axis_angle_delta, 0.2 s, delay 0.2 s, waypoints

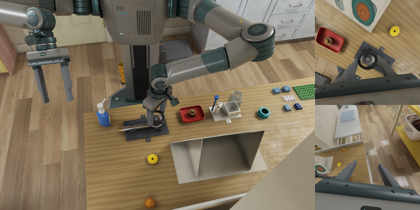R 573 -236 286, 63 14 -76, -6 -97 -23, 84. L 502 108 82, -3 -3 -100, 79 -61 -1, 72. Camera 1078 101 933, -60 1 -80, -1 100 2

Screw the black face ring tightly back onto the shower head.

right position: 0.0 0.1 0.0
left position: 0.3 0.4 -1.0; rotation: -0.81 0.59 0.00 5.6; gripper: 6.2
